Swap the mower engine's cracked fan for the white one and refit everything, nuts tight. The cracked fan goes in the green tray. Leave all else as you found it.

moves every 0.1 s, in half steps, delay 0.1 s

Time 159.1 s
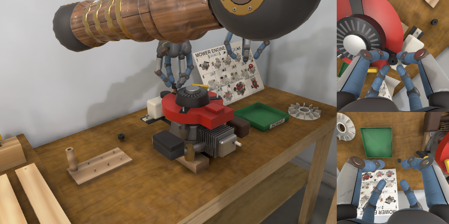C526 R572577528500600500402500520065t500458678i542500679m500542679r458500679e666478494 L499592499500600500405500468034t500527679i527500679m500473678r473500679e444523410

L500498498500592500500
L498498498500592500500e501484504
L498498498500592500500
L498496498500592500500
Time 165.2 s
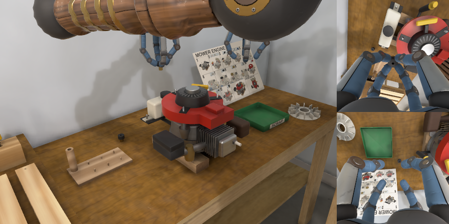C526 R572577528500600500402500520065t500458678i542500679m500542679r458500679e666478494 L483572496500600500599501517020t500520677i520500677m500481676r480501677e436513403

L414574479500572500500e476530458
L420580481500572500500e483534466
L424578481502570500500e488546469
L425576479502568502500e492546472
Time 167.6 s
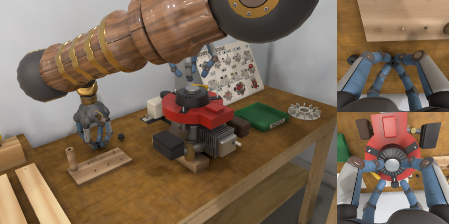C526 R513577480500600500402500520065t500458678i542500679m500542679r458500679e612478499 L419648483500600500484500401020t500521677i520500677m500481676r480501677e432543385

hold
hold
R504498501
hold
hold
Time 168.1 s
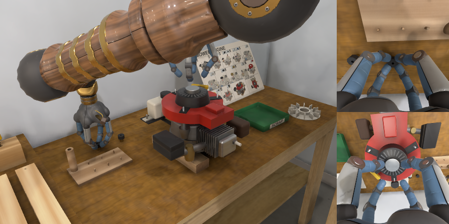C526 R514577481500600500402500520065t500458678i542500679m500542679r458500679e613478499 L419648483500600500484500401021t500521677i520500677m500481677r480501677e432543384

hold
R504518499 Lt500491495i487499493m500511495r512503494
R507538497 L502494500t500499500i499500500m500501500r501500500
R505542497 Lt500501500i501500500m500499500r499500500
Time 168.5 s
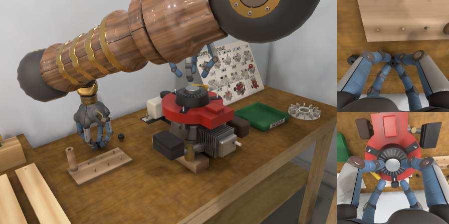C526 R514579481500600500402500520065t500458678i542500679m500542679r458500679e613479499 L419647483500600500484500401021t500521677i521500677m500480677r480501677e432543384

R504540499e491526504 Lt500501499m500499499r499500499
R504536499e491520502 Lt500502499i501500499m500499499r499500499
R502530498t500502500i498500500m500497500r503500500e491522502 Lt500502499i502500499m500498499r498500499
R502518498t500507500i492500500m500492500r509500500e494516501 Lt500503500i504500500m500496500r496501500
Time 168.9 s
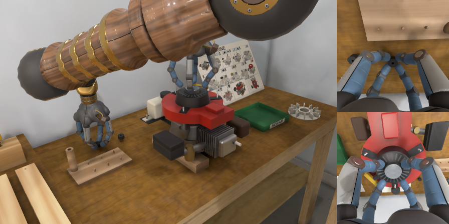C526 R514588481500600500402500520065t500458678i542500679m500542679r458500679e611484500 L419647483500600500484500401026t500523677i523501678m500478677r478500677e432542385

R502506498t500511500i488500500m500488500r512500500 L502492498t500502500i503500500m500497500
Rt500511500i488500500m500488500r512500500 L503476497t500503501i504500501m500496501r496500501
Rt500511500i489500500m500489500r507500500 L502452498i503500501m500496502r496499502
Rt500505497i490500495m500491495r510500495 L505434495500502500500t500503502i503499501m500496502
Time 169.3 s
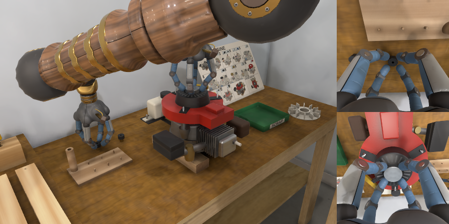C526 R514591480500600500402500520045t500468679i533500679m500533679r468500679e611485500 L419645483500600500484500401032t500526677i526501678m500475677r474501677e431542384

Rt500514491i476500486m500477486r524500486 L511422488t500505501i505499501m500494501r495500501e480466487
R502494498t500523485i465500476m500464476r536500476 L520418474500504500500t500510501i510500501m500490501r490500501e473462472
R502482498i465500478 L535422454500506500500t500514500i514500500m500486500r485500500e469464456
R502470498m500466479r535500478 L544426440500508498500t500517500i517500500m500483500r483500500e469468446
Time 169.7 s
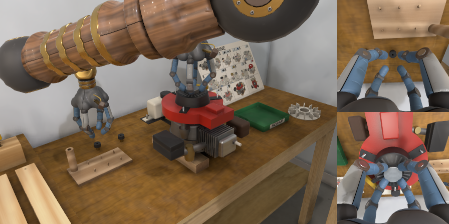C526 R514591481500600500402500520042t500469678i531500678m500531678r470500678e611485500 L421629480499600500482500402045t500533679i532500679m500468679r468500679e425534378

R505464497 L550426431498510498500t500517500i518500500m500482500r482500500e473470447
R504460499 L552428430498510498500t500517500i519500500m500481500r481500500e477472448
R504464501 L554430432498510498500t500517500i519500500m500481500r481500500e480472451
R502476500 L552432431498510498500t500512500i514500500m500486500r486500500e482470451
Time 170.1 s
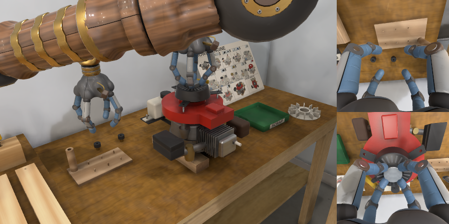C526 R514584480500600500402500520041t500470677i531500678m500531678r470500678e612481500 L431613466499600501476501403088t500554679i553500679m500447679r447500679e418526363

L552432432498508500500t500507500e485470456
L552432431497508497500e487470456
L551430433497510497500e490468463
L551434435498510498500e492470463
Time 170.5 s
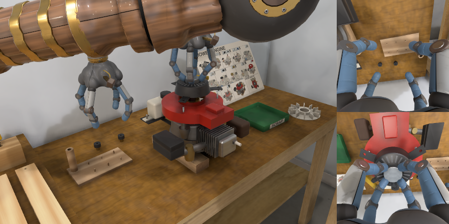C526 R514581480500600500402500520041t500470677i531500678m500531678r470500678e613480499 L442598451499600501469501405113t500566679i566500679m500434679r434500679e414519350

L548440439498508498500
L537452453498506500500
L525466469498506500500
L514484485
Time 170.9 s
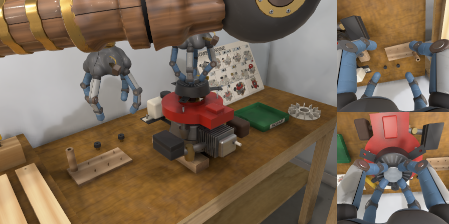C526 R514581480500600500402500520041t500470677i531500678m500531678r470500678e613480500 L451585438499600501463501407114t500567679i567500679m500434679r433500679e412513341

L507494495
hold
hold
hold
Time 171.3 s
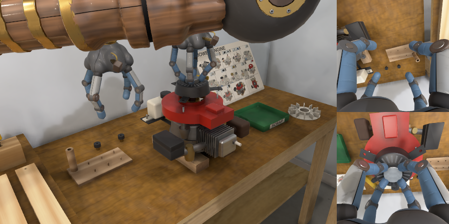C526 R514581480500600500402500520041t500470677i531500678m500531678r470500678e612480500 L453583436499600500462500408114t500567679i567500679m500434679r433500679e412512340

hold
hold
L504498501
hold
hold
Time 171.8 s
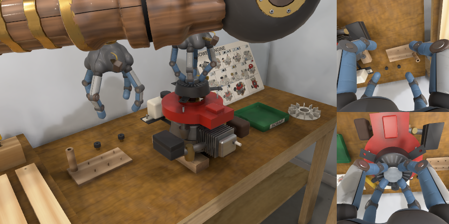C526 R514581480500600500402500520041t500470677i531500678m500531678r470500678e613480499 L453583436499600500462500408114t500567679i567500679m500434679r433500679e412512340

hold
R520492513500498500500
R541488529
R563490551500496500500e560498507
R580494565500494500500m502466479e579494505
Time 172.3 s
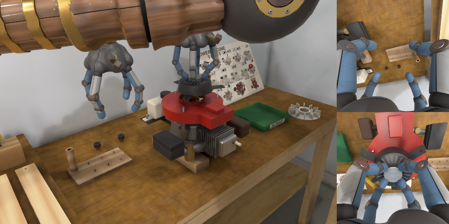C526 R518580484500600500402500520041t500470677i531500678m500531678r470500678e617480500 L453583436500600500462500408114t500567679i567500679m500434679r433500679e412512340

R589496571500494500500e585498502
R589496573500496500500e582504500
R589496573502496500500e583502496
R590498573502494498500e577502492 L502498498
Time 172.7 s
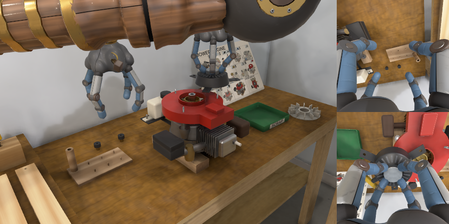C526 R536580499500600499401500515041t500470677i531500678m500531678r470500678e637479500 L453583436499600500462500408114t500567679i567500679m500434679r433500679e412512340

R590502573500494498500e570504491
R589508573500494500500e566510490
R587516572502494500500e564516489
R587526570502494498500e556522490
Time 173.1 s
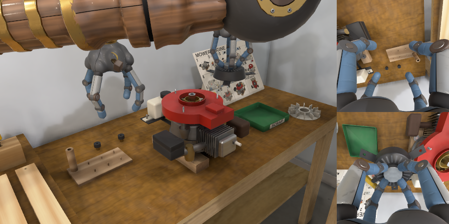C526 R556581515500600499401500511041t500470677i531500678m500531678r470500678e655479498 L453583436499600500462500408114t500567679i567500679m500434679r433500679e412512340

R585534568500496498500e545526491
R582540565500496500500e541532493
R580544565502494500500e539536492
R580548565502494498500e532536493
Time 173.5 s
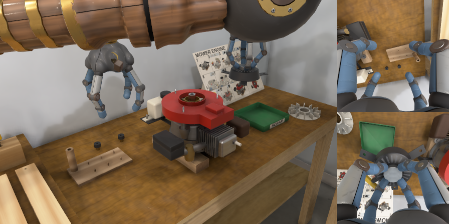C526 R575589531500600499400500506041t500470677i531500678m500531678r470500678e668485495 L453583436499600500462500408114t500567679i567500679m500434679r433500679e412512340

R580546565502494498500e528540494
R578546564e524542495 L504498501
R578546564502496500500e517536496 L522500513
R580548565502494500500e513540497 L541502527
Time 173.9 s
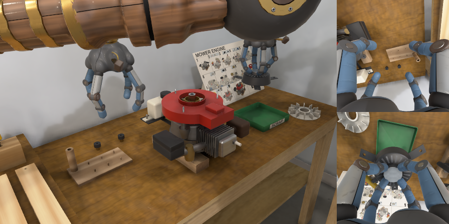C526 R593600546500600499400500502041t500470677i531500678m500531678r470500678e676494493 L453583437499600500462500408114t500567679i567500679m500434679r433500679e412512341

R580548565502494498500e511544496 L564502545
R580546565502494498500e505542497 L583502559
R578546566502494500500e500544498 L592502565
R576546564502496500500e491550504 L594502566
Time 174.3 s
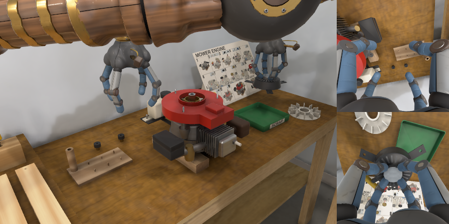C526 R611612560500600499400500497041t500470677i531500678m500531678r470500678e679502491 L467584446499600500462500407114t500567679i567500679m500434679r433500679e414513357

R570550556502496498500e485550505 L594502566e537506611
R556558545502496498500e476554505 L593504563e542506607
R531562527e472552506 L590502565e549506603
R510568508e470552506 L590504565e556510600
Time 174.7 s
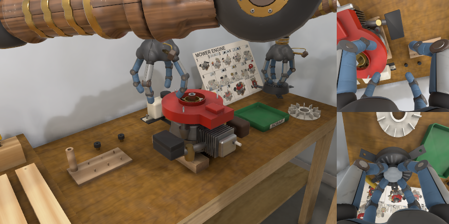C526 R627625574500600498400500493041t500470677i531500678m500531678r470500678e678513491 L488585462499600500462499407114t500567679i567500679m500434679r433500679e422513381

R498556500504500499500e474542505 L589502562e559508595
R495540495e479532502 L582502557e557506586
R497530495e479528504 L564500543e549508566
R499524496e479524504 L543498528e533506544
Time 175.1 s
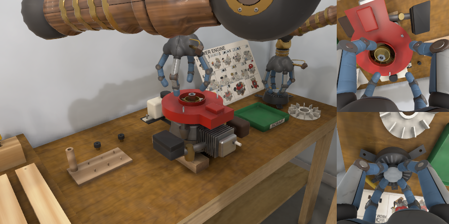C526 R628639575500600499400500493041t500470677i531500678m500531678r470500678e674522492 L508586476499600499462499407114t500567679i567500679m500434679r433500679e435514402

R497512495e483518504 L520498513e518502520
Re487510505 L504498501
hold
R498498498
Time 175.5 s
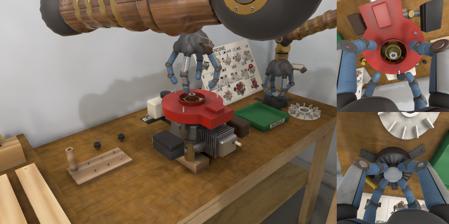C526 R628642575500600500400500493041t500470677i531500678m500531678r470500678e673524492 L514586480499600500462500407114t500567679i567500679m500433679r433500679e440514408

hold
hold
L498500498
L497500495
hold
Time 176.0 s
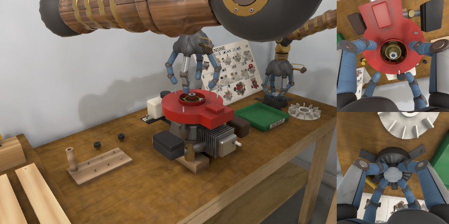C526 R628642575500600500400500493041t500470677i531500678m500531678r470500678e673525492 L514586481499600500462500408114t500567679i567500679m500433679r433500679e440515407

Rm501467480
L498498498
hold
Rt500512494i481500491m500482491r519500491 L498508498
Rt500499500i499500500m500499500r501500500 L498526498
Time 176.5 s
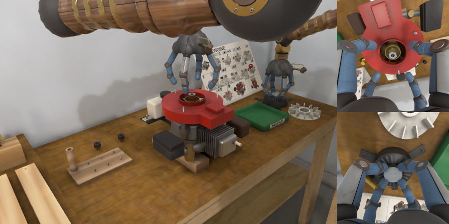C526 R628642575500600500400500493041t500470677i531500678m500531678r470500678e673525492 L514586480499600500462500408114t500567679i567500679m500433679r433500679e439515407

R498496498i501500500m500501500r499500500 L498540498
Rt500499500i501500500m500501500r499500500 L498542498
Rt500499499i501500499m500501499r499500499 L498538498e507518504
Rt500498500i502500500m500502500r498500500 L498532498e504514501
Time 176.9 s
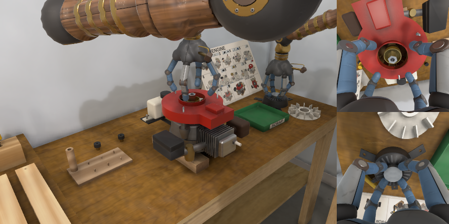C526 R628642575500600500400500493046t500467678i533500678m500533678r468500678e673524492 L514594480499600500462500408114t500567679i567500679m500433679r433500679e440519407

R501484496t500491500i509500500m500509500r491500500 L501524496t500494500i494500500m500506500r506500500e504514501
R501462496t500492501i510500501m500509501r489500501 L501512496t500489500i489500500m500511500r511500500
R497440495500502500500i507500501r492500501 L498504498t500488500i488500500m500512500r512500500
R492424492500508500500r497500501e510458502 Lt500489500i488500500m500512500r512500500
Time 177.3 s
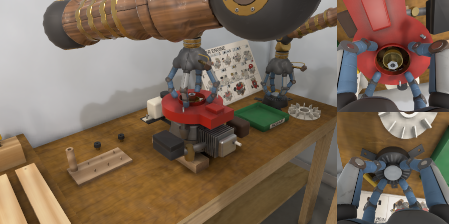C526 R628639575500600500400500493060t500460678i540500678m500540678r461500678e674522492 L514599481499600500462500408103t500561679i562500679m500438679r438500679e440522406

R478420481500526500500t500504500i494500500m500494500r507500500e510448502 L498500498500500500500t500494498i490500498m500509498r509500498
R461426465500550500500t500510501i488500500m500488500r512500500e505452505 L498500498t500483494i476500492m500524492r524500492
R449438454498564500500t500511501i488500500m500488500r513500500e499454504 L498496498t500473490i462500485m500538485r537500485
R445448453498568502500t500501500i496500499m500497499r504500499e492462507 L498486498t500472490i462500485m500538485r538500485
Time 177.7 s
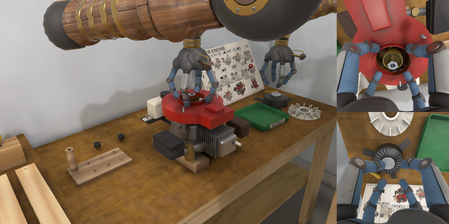C526 R623623571500600501401500514054t500463679i538500679m500537679r463500679e679510491 L514600481500600500462500408093t500556679i556500679m500444679r444500679e440522406

R445454453500570502500t500510495i484500493m500484493r517500493e493468505 L499478496
R445456451500570502500t500502499i499500499m500499499r502500499e489470506 L499470496e502492502
R444456449498570502500t500511496i487500495m500487495r513500494e484468507 L500462498t500474491e501482504
R442456448498572500500t500516493i479500489m500479489r521500488e480472508 L499458496e501476506
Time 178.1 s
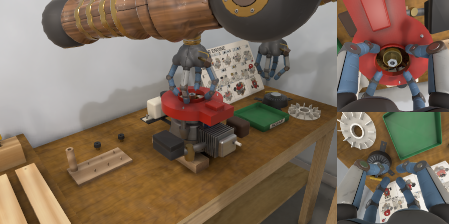C526 R611612561500600501422499563032t500473676i525500675m500524675r477500676e679500491 L513596481499600500462500407092t500555678i556500678m500444678r445500678e440521406

R443456451498572500500t500522488i469500481m500470481r530500481e478470507 L498452498e501474506
R443456451498572502500t500492505i511500507m500511507r488500507e478468507 L498448498e501476506
R444454449500572502500e476468507 L500454498e501478504
R442454448500572500500e467456509 L501460496e501482506
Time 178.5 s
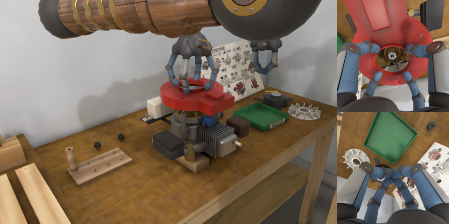C526 R598603550500600500467500595007t500485672i511499670m500512670r490499669e676491492 L513586481499600500462500408092t500555678i556500678m500444678r445500678e439515407

R440452448498574500500i508501503e459448509 L501474496e503490507
R440454448498576502500r497500501e459454507 L498490498e503498505
R440454448500576502500e462460506
R442454448500574500500m500501500e460464506
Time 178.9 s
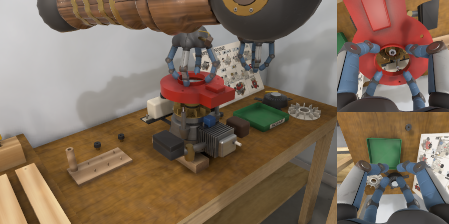C526 R585593539500600500524500597036t500472679i528500679m500527679r473500679e669479493 L513581481499600500462500408092t500555678i556500678m500444678r445500678e439512407

R447456452498568500500e460464504
R459466462500554500500
R473478474500534500500
R488490487500514502500
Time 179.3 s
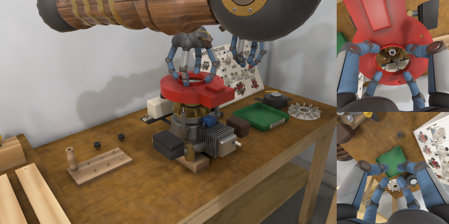C526 R574584530501600501568499573037t500472679i528500679m500528679r472500679e662470493 L513581481499600500462500408092t500555678i556500678m500444678r445500678e439512407

hold
hold
R500498498500500500500
L492496488
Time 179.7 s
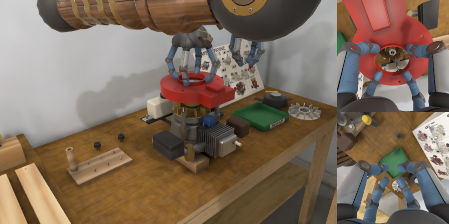C526 R572583529500600500572500569037t500472679i528500679m500528679r472500679e661469493 L513581481499600500462500408092t500555678i556500678m500444678r445500678e439512407

L479490473
L463488453
L444492430e451500434
L431496415e441498413
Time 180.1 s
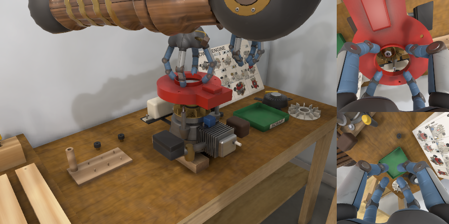C526 R572583529500600500573500569037t500472679i528500679m500528679r472500679e661469493 L509580476499600500462500408092t500555678i556500678m500444678r445500678e435512402

L426498410e445502406
L426498410e447504398
L426498410e453502396
L426498410e458500391
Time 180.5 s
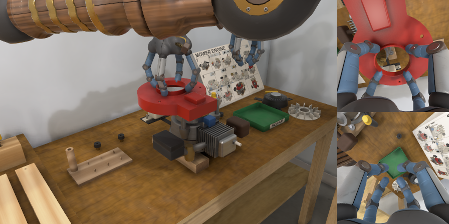C526 R572583529500600500573500569037t500472679i528500679m500528679r472500679e661469493 L493580457499600501462501408092t500555678i556500678m500444678r445500678e422512380

L426498410e466502386
L426502410e472504383
L426510410e481502383
L429522413498498500500e489508383
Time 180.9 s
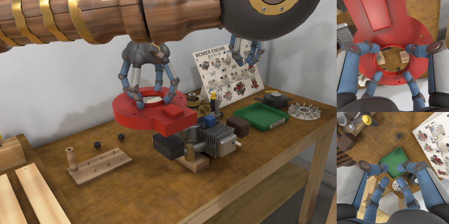C526 R572583529500600500573500569037t500472679i528500679m500528679r472500679e661469493 L476580437500600501462501408092t500555678i556500678m500444678r445500678e413512354

L432534418e497516385
R492498490 L439548425e504526397
R475498476 L449560436i462501486m499538486r537501486e510528418
R452500459 L461570453e510528443
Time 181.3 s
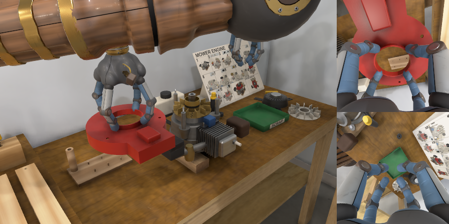C526 R571583528500600500573500569037t500472679i528500679m500528679r472500679e661469494 L461588419500600501462501407092t500555678i556500678m500444678r445500678e412516326

R433500442500502500500 L479578473
R419500429e427498515 L494584490
R414500424e421498513 L500586498
R414500424e418502511 L500584498
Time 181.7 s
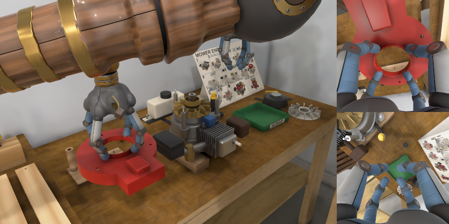C526 R554583514500600500573500568037t500472679i528500679m500528679r472500679e645468497 L455609413500600500462500407092t500555678i556500678m500444678r445500678e415527317

R415500422498502500500e418504509 L504582499
R415498422e412510507 L504580499
R414498424500502502500e413512504 L502578498
R416500426e412512499 L502568498
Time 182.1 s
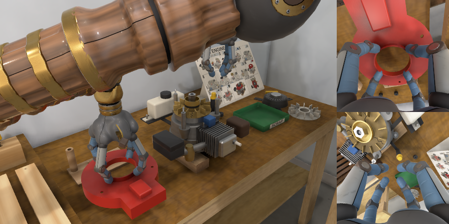C526 R537583499501600500574499567037t500472679i528500679m500528679r472500679e631468498 L455626413500600500463500407092t500555678i556500678m500444678r445500678e417535317

R419500429e413510495 L504550499
R432500438 L502536498
R449500452 L502528498
R470498471 L504520499
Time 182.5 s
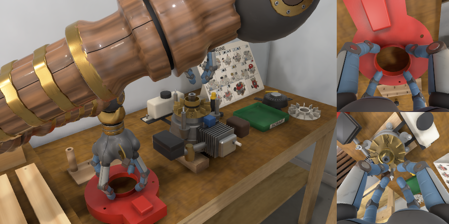C526 R518584484501600500574500567037t500472679i528500679m500528679r472500679e612470497 L455639413500600500463500407092t500555678i556500678m500444678r445500678e419542318

R490498488 L504508501
hold
hold
hold
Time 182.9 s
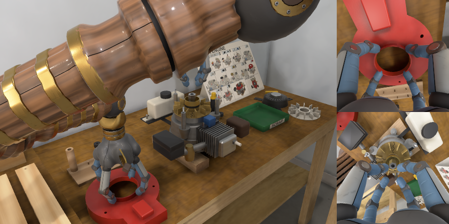C526 R514584481500600500574500567037t500472679i528500679m500528679r472500679e608471496 L455642413500600500463500407092t500555678i556500678m500444678r445500678e420543319

R500518498500488500500 Lt500485496i478501494m499522494r521501494
R500536498500478500500e487528505 L502496498t500499500i498500500m500502500r502500500
R502542498500478500500e487530505 Lt500501500i501500500m500499500r499500500
R504538501500484500500e490532506 Lt500501500i501500500m500499500r499500500
